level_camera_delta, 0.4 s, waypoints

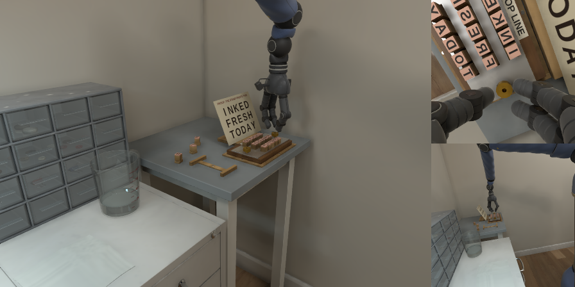R 205 335 1051, 1 100 1, -38 -1 93, 21, tips 0 -23 177, 15 21 178, -15 21 178. Base. Camera 409, 0 36 93, 100 1 0

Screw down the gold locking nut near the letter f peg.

R504525500499500500501t500500500i500500500m500500500 B500500500
